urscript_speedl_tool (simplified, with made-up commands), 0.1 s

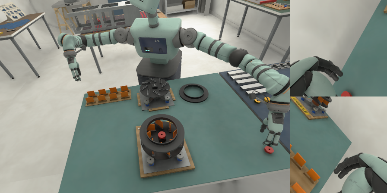R -437 471 732, 0 100 0, 17 0 -99, 42, tips 13 12 104, 20 66 105, 6 67 105. L 418 569 335, -1 100 1, 22 0 97, 47, tips 12 -10 105, 20 -69 105, 6 -69 105. Base. Camera 644, -7 67 74, 99 10 0

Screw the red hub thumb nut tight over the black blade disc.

right: speedl(in_tool([0.000, 0.000, 0.000, 0.00, 0.00, 0.00]), a=5)
right: rq_move(124)
right: set_thumb([0.000, 0.000, 0.000])
right: set_index([0.000, 0.000, 0.000])
right: set_middle([0.000, 0.000, 0.000])
left: speedl(in_tool([-0.065, -0.035, 0.104, -0.08, 0.03, -0.23]), a=5)
left: rq_move(106)
left: set_thumb([0.000, 0.000, 0.000])
left: set_index([0.000, 0.000, 0.000])
left: set_middle([0.000, 0.000, 0.000])
set_base([0.000, 0.000, 0.00])
